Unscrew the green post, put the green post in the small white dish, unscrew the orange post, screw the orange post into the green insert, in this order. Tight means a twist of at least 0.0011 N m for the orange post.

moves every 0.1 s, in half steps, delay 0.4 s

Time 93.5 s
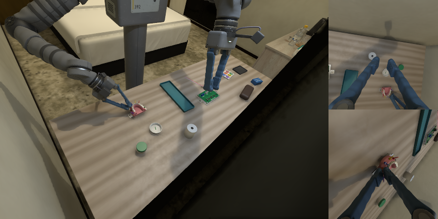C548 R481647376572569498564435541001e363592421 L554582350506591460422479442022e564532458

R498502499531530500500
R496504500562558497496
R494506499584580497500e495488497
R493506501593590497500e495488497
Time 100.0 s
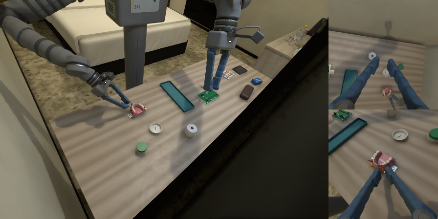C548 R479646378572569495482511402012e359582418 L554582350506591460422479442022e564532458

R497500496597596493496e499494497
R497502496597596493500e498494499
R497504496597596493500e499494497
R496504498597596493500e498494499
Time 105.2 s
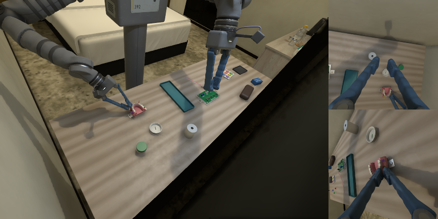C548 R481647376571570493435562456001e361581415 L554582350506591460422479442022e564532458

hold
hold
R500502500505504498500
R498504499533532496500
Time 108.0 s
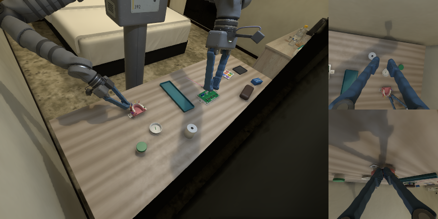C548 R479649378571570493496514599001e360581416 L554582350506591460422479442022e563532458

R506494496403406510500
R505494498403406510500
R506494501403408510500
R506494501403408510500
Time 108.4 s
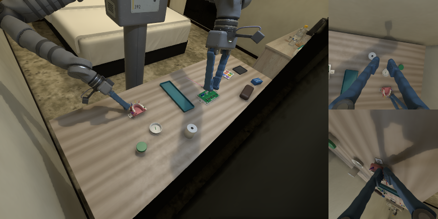C548 R480648376572569493444563554001e360580415 L554582350506591460422479442022e563532458

R505494503408412510500
R505496503436436508500
R502498501
R497496501488488501500
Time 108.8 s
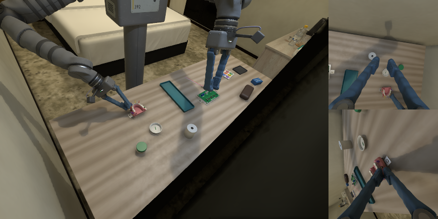C548 R481647376572569493430571488001e361580415 L554582350506591460422479442022e563532458

R495494502
hold
R497498501
hold
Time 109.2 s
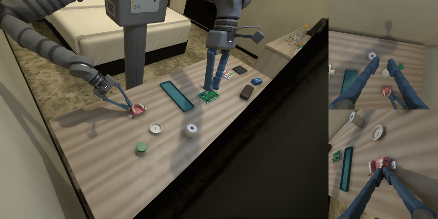C548 R481647376571570493443551435001e361580414 L554582350506591460422479442022e563532458

hold
R496496500
R491492500e493488501
R484484501
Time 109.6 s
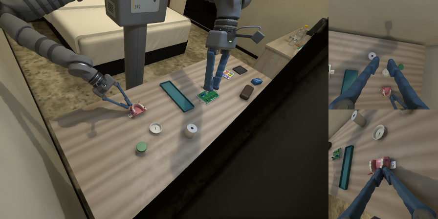C548 R481646377572569493444550434001e360578414 L554582350506591460422479442022e563532458

R481480502497498501500
R494474504489488504500
R513468504479476507500
R541458507462458513500
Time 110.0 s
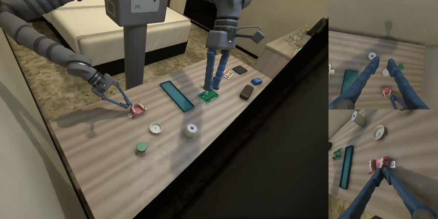C548 R480645377572569493444551434001e360577414 L554582350506591460422479442022e563532458

R563452509449444517500
R578454514442434522500
R582460514442430527500
R578470514444426532500
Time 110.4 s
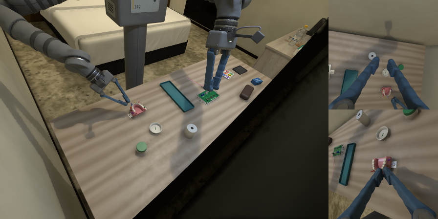C548 R479641377570571493449544426001e359571413 L554582350506591460422479442022e563532458

R571480515448424537500
R560488514454424542500
R548496515459424547500
R537502516463426551500
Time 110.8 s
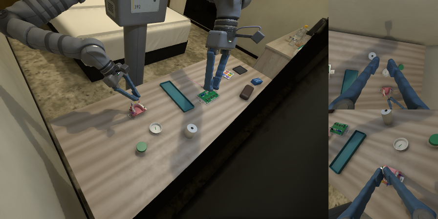C548 R492633379563578495479510403001e368582407 L554582350506591460422479441022e563532458

R526508515467426553500e635500444
R520512514471428555500
R512516513472430555500
R505518512474436556500
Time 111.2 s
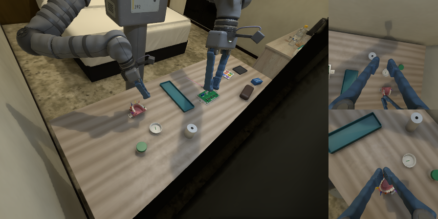C548 R502632382544590497525484404001e389590396 L554582350506591460422479441022e563532458

R501520512474440556500
R499520511473452554500
R496518509471464548500
R496514504468488542500
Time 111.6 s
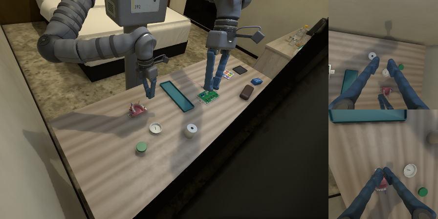C548 R505634385516598493566484427001e411589387 L554582350506591460422479441022e563532458

R496512500465508534500e594434482
R494510495468524524500
R493510492476530517500
R492506494487524509500
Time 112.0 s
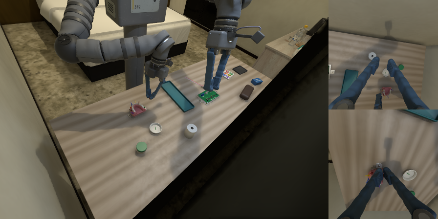C548 R505638387487596476587500450001e433582382 L554582350506591460422479441022e563532458

hold
hold
hold
hold
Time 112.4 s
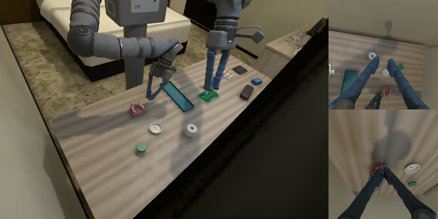C548 R504639386472589465579501439001e443574380 L554582350506591460422479442022e563532458

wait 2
Re507476495
R500502500e513448491
Re521426488
R500500500e523418489
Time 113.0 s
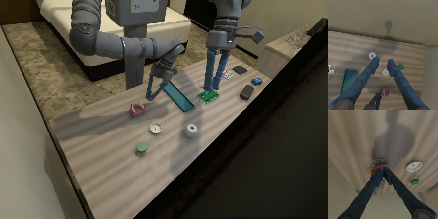C548 R504639386470589465577501436001e445572380 L554582350506591460422479442022e563532458

Re526416493
Re530414499
Re532416503
Re525436504
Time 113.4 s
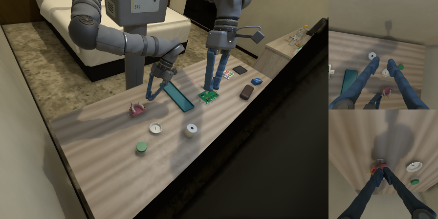C548 R504640386470588464577501437001e448562379 L554582350506591460422479442022e563532458

hold
hold
hold
hold
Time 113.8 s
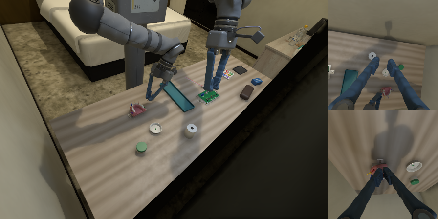C548 R504640386470588464577501437001e452551378 L554582350506591460422479442022e563532458

R493520492499500502500
R487540482498500504500
R483546480
R487536485
R493520492
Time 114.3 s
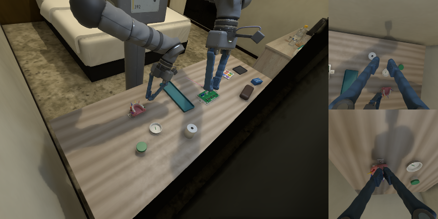C548 R504640386470589465577501437001e454546379 L554582350506591460422479442022e563532458

hold
hold
hold
R500502500
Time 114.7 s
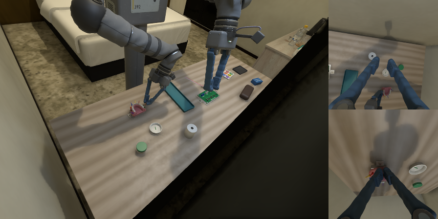C548 R501646383468588464577502436001e452552379 L554582350506591460422479442022e563532458

R501504498
R499504497
R499504497
R498504499
R498504499
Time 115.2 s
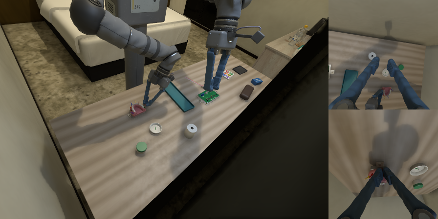C548 R501647383469588464577502436001e452552379 L554582350506591460422479442022e563532458

hold
R500502500
hold
hold
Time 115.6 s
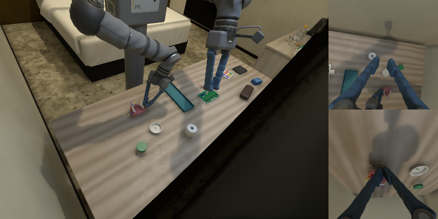C548 R501648382469588464577502437001e452552379 L554582350506591460422479442022e563532458

R501502498487538485500
R503502495473574469500
R504500493463602457500
R502500492461610454500
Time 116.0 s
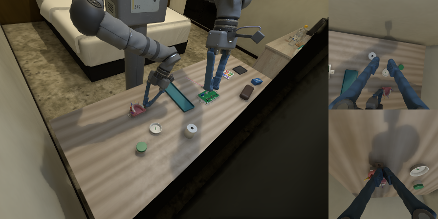C548 R501648382469588464577502437001e452553379 L554582350506591460422479442022e563532458

R500498491461612454500
R500498491461614454500
R499498493461614454500
R497498492461614454500
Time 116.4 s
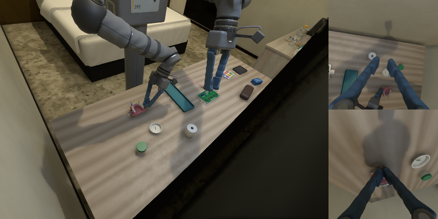C548 R501648382469588464551483416001e453550379 L554582350506591460422479442022e563532458

R496498494461612454500e505478503
R495496493461612454500e504478502
R494496495461612454500e505478503
R493496496459614453500e507474504
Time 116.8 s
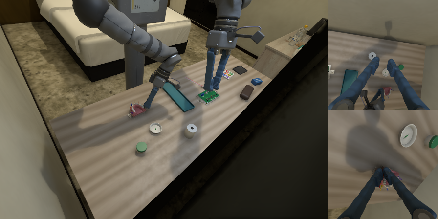C548 R501648380468588464483457411001e456546379 L554582350506591460422479442022e563532458

R492498498459614453500
R492498498461608456500
R494498499473576469500
R496498500486540484500
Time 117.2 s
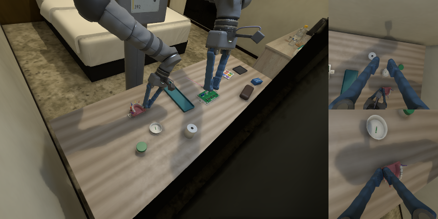C548 R501647379469588464423454455001e456542380 L554582350506591460422479442022e563532458

R499496502
R501492503
hold
hold
